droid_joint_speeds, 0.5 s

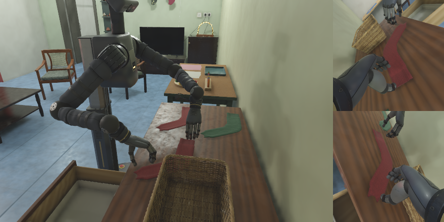R joints -49 17 51 126 71 -62 -59, 233 -467 865, 14 -19 -97, 91 41 5, 52, tips 14 13 124, 21 81 125, 4 80 125, -12 81 122, -27 83 109. L joints 62 -7 -86 62 85 -52 -40, 444 -226 861, -1 -3 -100, 18 98 -3, 52, tips 15 -14 124, 21 -80 125, 4 -81 125, -12 -81 122, -27 -83 109. Torso joints 745. Base. Camera 376 -1182 1445, -5 90 -43, 100 6 0

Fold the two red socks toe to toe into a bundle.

[0.13, 0.15, -0.10, -0.40, 0.21, -0.14, -0.06, 0.46, 0.000, 0.000, 0.000, 0.000, 0.000, 0.000, 0.000, 0.000, 0.000, 0.000, 0.000, 0.000, 0.000, 0.000, 0.000, -0.15, -0.04, -0.02, -0.17, -0.01, 0.09, -0.18, 0.46, 0.000, 0.000, 0.000, 0.000, 0.000, 0.000, 0.000, 0.000, 0.000, 0.000, 0.000, 0.000, 0.000, 0.000, 0.000, 0.002, 0.000, 0.000, 0.000]
